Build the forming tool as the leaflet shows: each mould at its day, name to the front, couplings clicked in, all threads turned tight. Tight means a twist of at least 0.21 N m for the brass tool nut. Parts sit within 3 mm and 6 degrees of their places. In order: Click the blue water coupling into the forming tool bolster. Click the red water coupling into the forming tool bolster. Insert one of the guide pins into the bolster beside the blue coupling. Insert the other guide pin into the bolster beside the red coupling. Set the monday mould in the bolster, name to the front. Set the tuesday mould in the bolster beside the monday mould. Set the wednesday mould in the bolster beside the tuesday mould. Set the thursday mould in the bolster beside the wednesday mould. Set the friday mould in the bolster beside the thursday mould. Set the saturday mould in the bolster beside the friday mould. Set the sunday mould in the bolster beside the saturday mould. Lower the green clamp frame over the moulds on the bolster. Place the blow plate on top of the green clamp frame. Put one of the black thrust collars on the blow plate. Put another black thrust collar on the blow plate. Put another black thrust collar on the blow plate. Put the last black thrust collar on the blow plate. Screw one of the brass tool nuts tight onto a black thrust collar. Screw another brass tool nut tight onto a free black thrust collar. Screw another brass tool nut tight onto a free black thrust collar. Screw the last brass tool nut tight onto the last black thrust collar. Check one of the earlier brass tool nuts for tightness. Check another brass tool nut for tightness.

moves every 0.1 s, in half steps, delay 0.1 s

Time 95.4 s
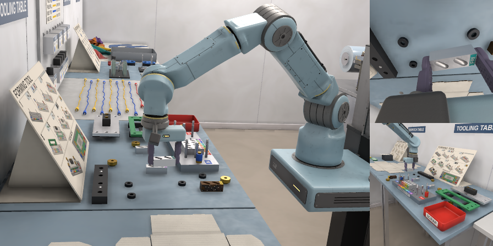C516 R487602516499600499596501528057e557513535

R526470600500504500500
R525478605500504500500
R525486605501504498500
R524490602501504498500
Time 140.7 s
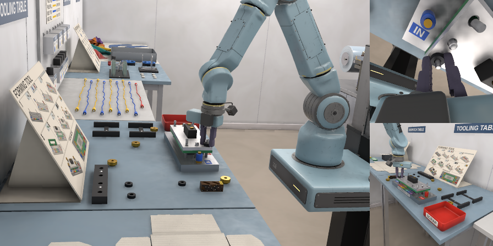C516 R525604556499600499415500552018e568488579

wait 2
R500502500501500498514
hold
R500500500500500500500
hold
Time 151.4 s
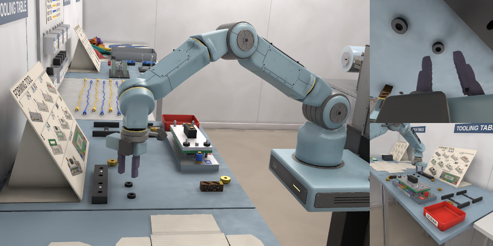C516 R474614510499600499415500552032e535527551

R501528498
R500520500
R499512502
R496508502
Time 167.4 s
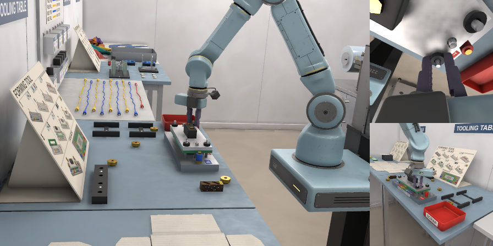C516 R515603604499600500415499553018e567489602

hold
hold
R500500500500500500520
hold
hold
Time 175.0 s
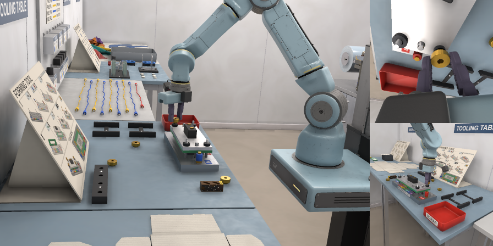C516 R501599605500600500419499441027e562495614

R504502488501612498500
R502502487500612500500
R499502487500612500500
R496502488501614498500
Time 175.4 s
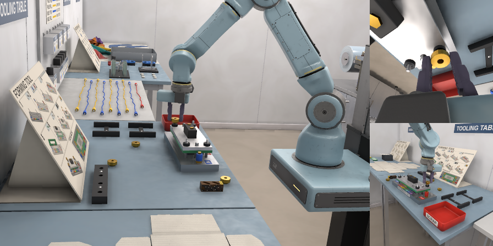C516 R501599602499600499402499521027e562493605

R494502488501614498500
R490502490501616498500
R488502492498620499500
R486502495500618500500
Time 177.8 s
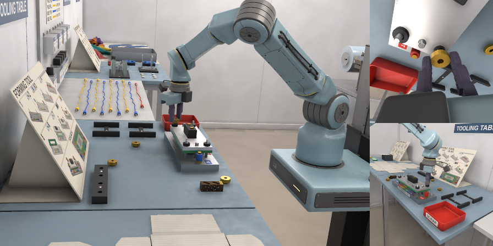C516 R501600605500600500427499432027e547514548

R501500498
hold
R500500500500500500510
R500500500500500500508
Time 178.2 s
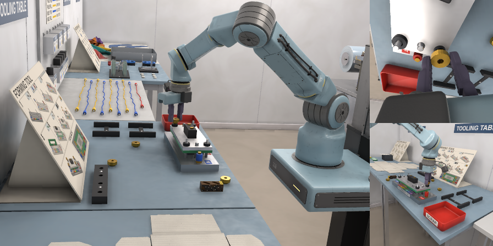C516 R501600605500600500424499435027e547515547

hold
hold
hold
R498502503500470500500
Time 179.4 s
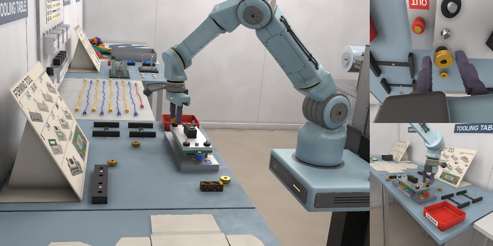C516 R496600606500600500562500421035e550502568

R489500488500388500500
R493500485500388500500
R497500483500388500500
R501500484500388500500
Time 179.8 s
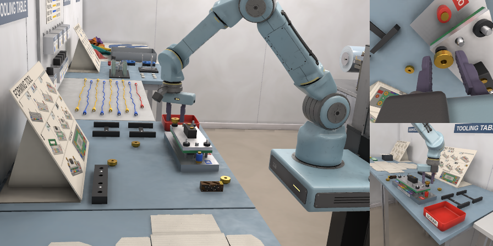C516 R494600603500600500600500494035e552499576

R503500485498386499500
R506500485498386499500
R509500487500388500500
R512500489499388502500
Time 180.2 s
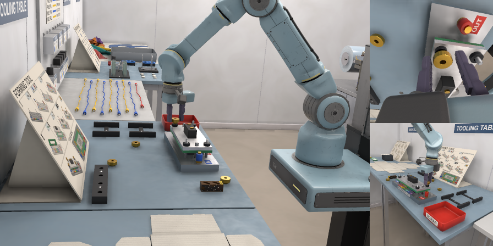C516 R495600600500600500570500572035e555496583

R514500490498390499500
R516500494500388500500
R516500499500388500500
R518500503500388500500
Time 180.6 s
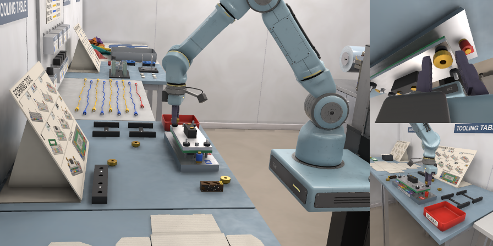C516 R498600599500600500493500600035e558494591

R515500506499390502500
R514500507497390501500
R514500512498386499500
R510500514500388500500
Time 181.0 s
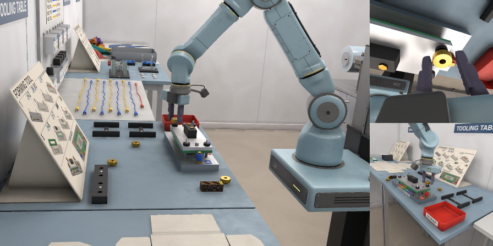C516 R502600600500600500421500561035e561493600

R507500515500388500500
R503500517500388500500
R499500516499386502500
R496500517497390501500
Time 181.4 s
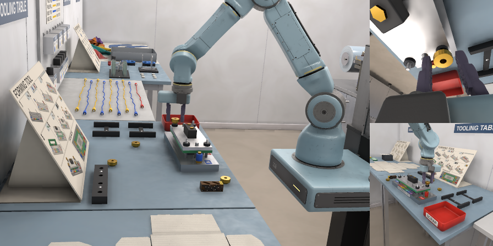C516 R502600603500600500400500491035e562493606

R493500514498390499500
R488500511500388500500
R485500507499388502500
R489500505500418500500
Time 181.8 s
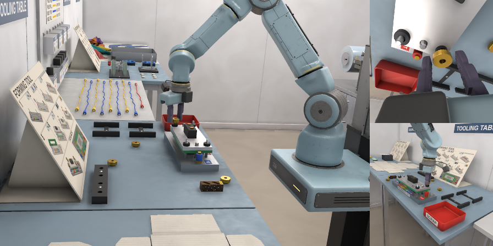C516 R500600606500600500449500414035e562497618

R496500502500462500500
hold
R500500500
R500500500500502500465
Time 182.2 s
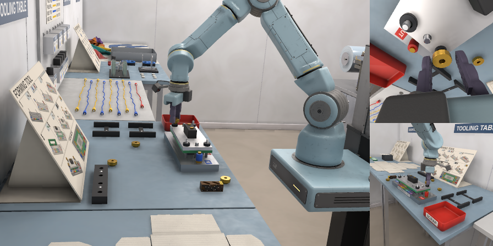C516 R499600606500600500464500407035e562497619

R500500500
R500500500
hold
hold
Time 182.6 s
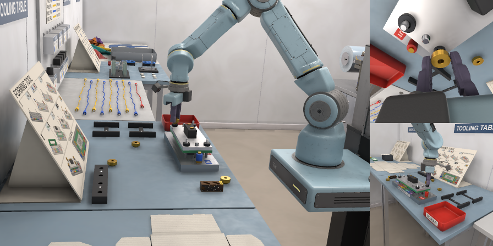C516 R499600606499600500464500407027e562497619

hold
hold
R504500501500530500500
R508502496500576500500
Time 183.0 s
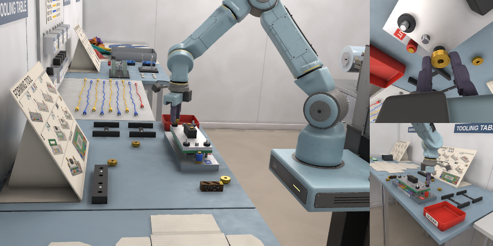C516 R500600606499600500456500410027e562497618

R508502491500604500500
R507502490501612498500
R505502489501614498500
R502502487500612500500
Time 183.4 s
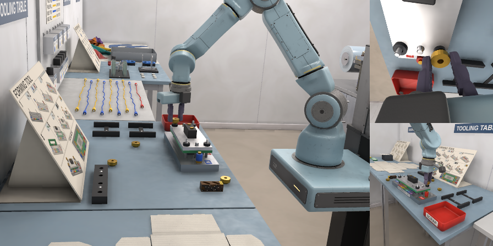C516 R501600604499600500405499470027e562494610

R499502487500612500500
R497502486501614498500
R494502488501614498500
R491502489501612498500
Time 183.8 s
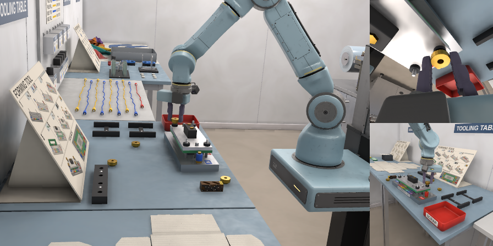C516 R501600601499600500409499542027e561493603

R490502490500612500500
R488502492500614500500
R486502495500612500500
R485502497500614500500
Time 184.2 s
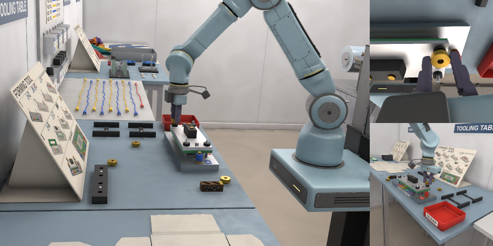C516 R499600599499600500481500598027e559494593

R484502501500614500500
R485502504500612500500
R488502506500612500500
R489502509500612500500
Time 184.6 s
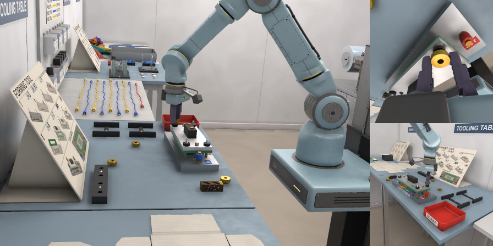C516 R496600600499600500562500578027e556495585

R490502510500610500500
R494502513500614500500
R495502514500612500500
R498502513500612500500
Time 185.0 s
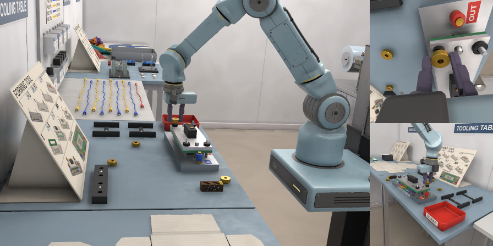C516 R495600602499600500600501506027e553498578

R503502514500612500500
R504502512500612500500
R508502510500614500500
R509502508500614500500
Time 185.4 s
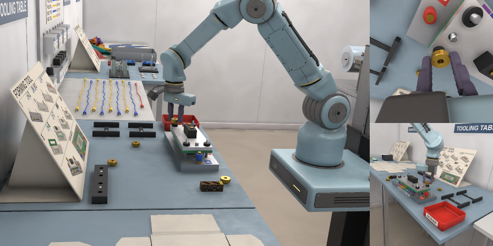C516 R496600605499600500571501429027e551501569

R510502507501612498500
R512502504500610500500
R513502502500612500500
R513502499500612500500
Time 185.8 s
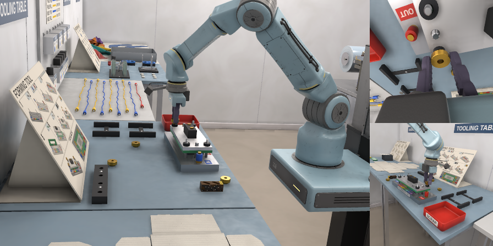C516 R498600606499600500495500400027e549506559

R512502496500614500500
R510502492500612500500
R507502493500584500500
R502502497500536500500
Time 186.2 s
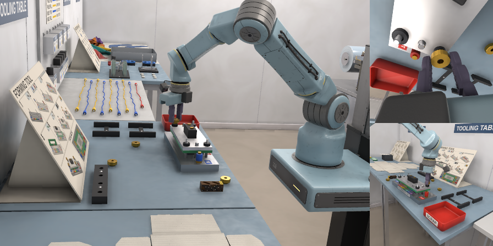C516 R501600605499600500426499432027e547514548

R499502497500508500500
hold
R500500500500500500500
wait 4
R500500500500500500510
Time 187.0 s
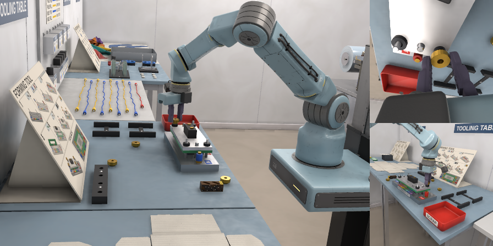C516 R501600605499600500424499435027e547515547

R500500500500500500508
hold
hold
R498500503500478500500
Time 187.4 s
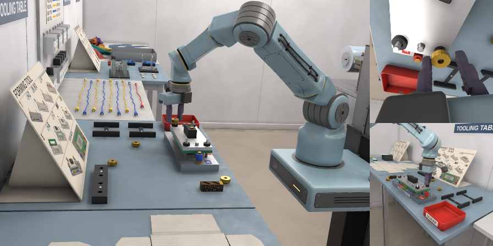C516 R501600605499600500424499436035e547515547

R496502509500434500500
R491502513500400500500
R489500509500388500500
R486500503500388500500
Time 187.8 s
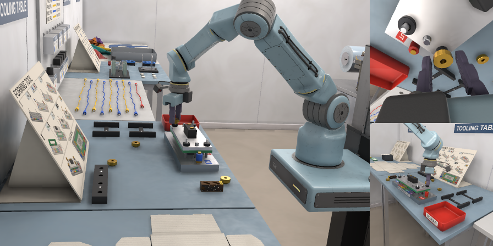C516 R499600607500600500467500406035e548510554

R484500499498386499500
R482500497498388499500
R485500494499388502500
R487500491499386502500
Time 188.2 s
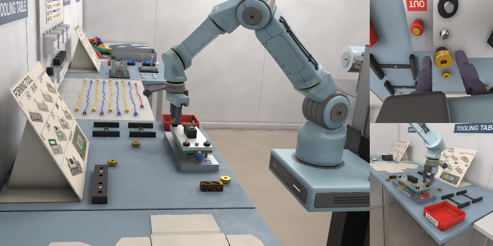C516 R496600606500600500558500418035e550503568

R489498488500386500500
R493500485500388500500
R497500483500388500500
R499500484500386500500
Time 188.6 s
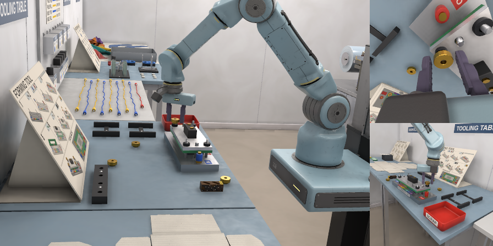C516 R494600604499600500598501479035e551500574

R501500484500388500500
R506500485500388500500
R510500485500388500500
R512500489498388499500
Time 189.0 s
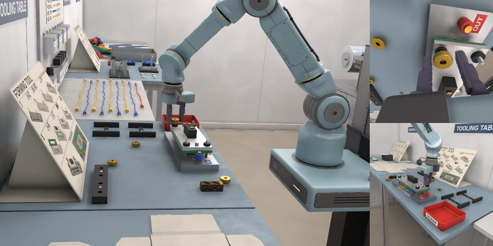C516 R495600600499600500574500568035e555496583

R514500490498388499500
R513500495500388500500
R517500497500386500500
R518500503500386500500
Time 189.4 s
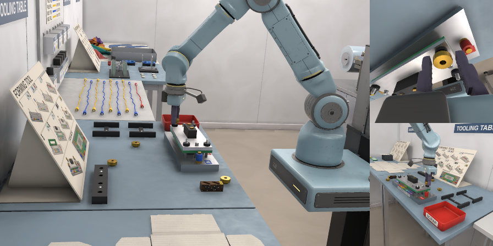C516 R498600599500600500509500600035e557495589

R517500504499388502500
R514500507499388502500
R512500511500388500500
R511500512500386500500
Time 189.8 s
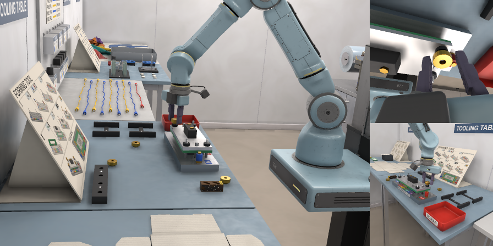C516 R501600600499600500424500565035e560493599

R507500515500388500500
R505500518500388500500
R500500517498390499500
R497500515498390499500
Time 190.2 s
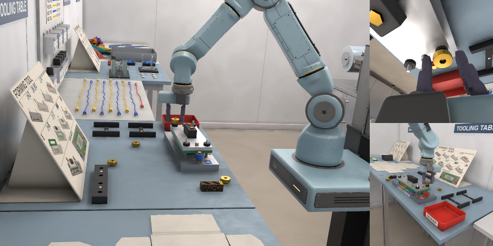C516 R502600603500600500400500496035e562493606

R493500514499388502500
R489500512499386502500
R487500508500386500500
R487500505500408500500
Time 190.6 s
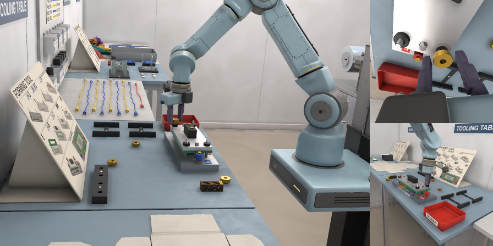C516 R500600606499600500445500416035e562497618

R493500503500454500500
hold
hold
hold
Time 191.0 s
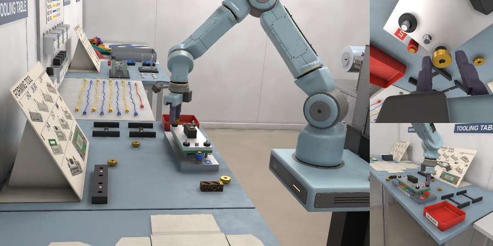C516 R499600606499600500464500407035e561498620

R500500500500500500465
hold
hold
hold
hold
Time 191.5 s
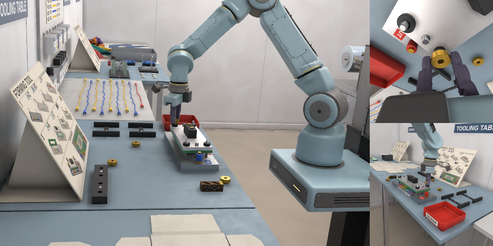C516 R499600606499600500464500407027e561498619

hold
R504500501500522500500
R508500496500566500500
R511500491500600500500
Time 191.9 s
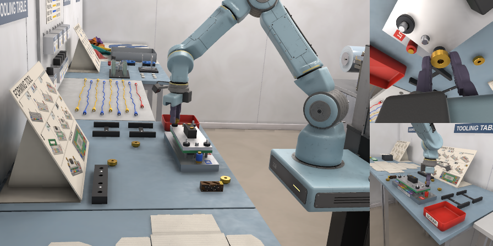C516 R500600606499600500452500412027e561497617

R511500488500612500500
R507500486500614500500
R505500486498614499500
R501500484498614499500
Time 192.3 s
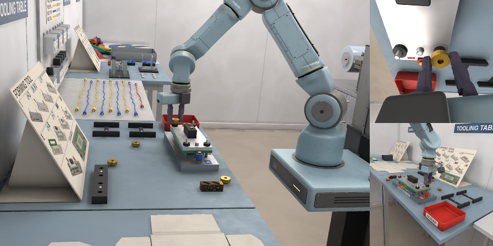C516 R501600604499600500406499465027e562495611

R499500484501612498500
R496500485501612498500
R492500487500614500500
R489500488500614500500
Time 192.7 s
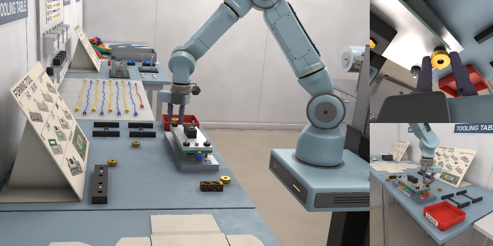C516 R501600601499600500412499547027e561493602

R487500491500614500500
R486500493500612500500
R485500497500614500500
R486500500500614500500
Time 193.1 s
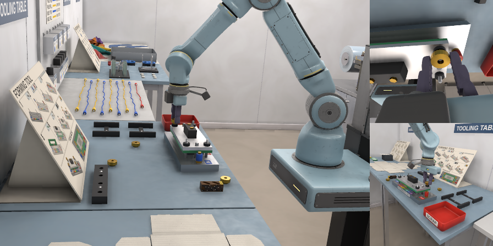C516 R499600599499600500487500599027e558494592

R486500503500614500500
R487500505500612500500
R487500508500614500500
R490500510500614500500
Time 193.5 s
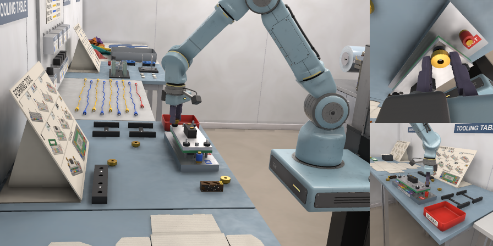C516 R496600600499600500566501575027e555496584

R492500512500614500500
R496500512500612500500
R498500513501612498500
R503500514498610499500
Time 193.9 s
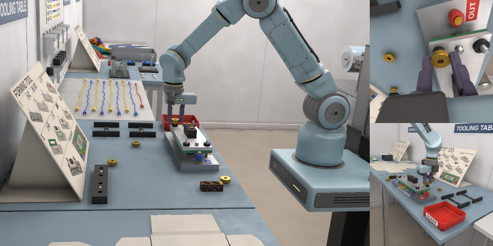C516 R495600602499600500600501509027e553498578

R505500513500612500500
R508500510501614498500
R510500510501612498500
R513500506499612497500
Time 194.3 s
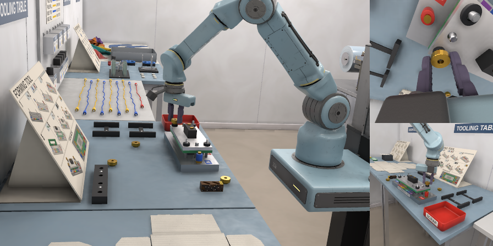C516 R496600605499600500566501425027e551502567

R514500505499612497500
R514500500500612500500
R514500497500614500500
R513500495500612500500
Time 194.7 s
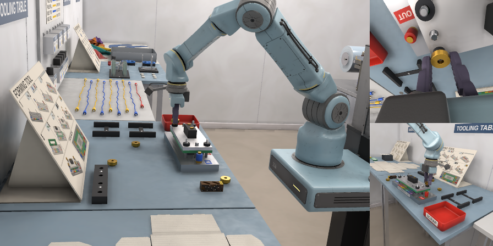C516 R498601606499600500498500400027e549506560

R513500492501612498500
R510500492501592498500
R505500493500546500500
hold
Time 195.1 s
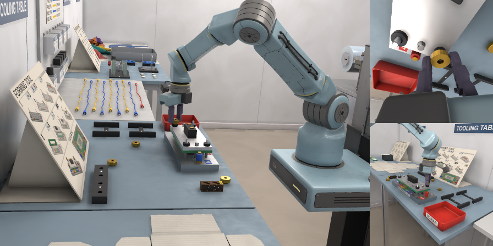C516 R501601605499600500425499434027e547514548

hold
R500500500500500500500
hold
hold
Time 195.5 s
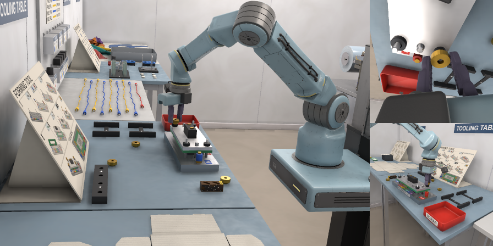C516 R501601605499600500423499436027e546515548

hold
R500500500500498500510
R500500500500498500508
R500500500500500500500
hold
